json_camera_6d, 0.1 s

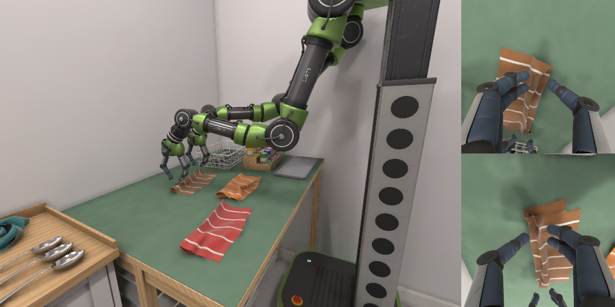R -154 44 1015, 3 97 24, 94 5 -34, 28, tips 0 -23 145, 12 22 146, -12 22 147. L -217 90 847, 4 97 24, -98 -1 20, 28, tips 0 23 146, 12 -22 147, -12 -22 147. Base. Camera 1127, -4 -97 -25
{"right": {"position": [-0.154, 0.044, 1.015], "rotation": [0.342, -0.240, 0.909, 0.939, 0.052, -0.340], "gripper": 0.028, "thumb": [0.000, -0.023, 0.145], "index": [0.012, 0.022, 0.146], "middle": [-0.012, 0.022, 0.147]}, "left": {"position": [-0.217, 0.090, 0.847], "rotation": [-0.199, 0.246, -0.948, -0.979, -0.011, 0.203], "gripper": 0.028, "thumb": [0.000, 0.023, 0.146], "index": [0.012, -0.022, 0.147], "middle": [-0.012, -0.022, 0.147]}, "base": [0.000, 0.000, 0.000]}

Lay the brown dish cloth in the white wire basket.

{"right": {"position": [-0.155, 0.048, 1.014], "rotation": [0.342, -0.240, 0.909, 0.939, 0.052, -0.340], "gripper": 0.021, "thumb": [0.000, -0.019, 0.145], "index": [0.012, 0.018, 0.146], "middle": [-0.012, 0.017, 0.147]}, "left": {"position": [-0.220, 0.094, 0.851], "rotation": [-0.199, 0.249, -0.948, -0.979, -0.004, 0.205], "gripper": 0.026, "thumb": [0.000, 0.021, 0.145], "index": [0.012, -0.021, 0.146], "middle": [-0.012, -0.021, 0.146]}, "base": [0.000, 0.000, 0.000]}
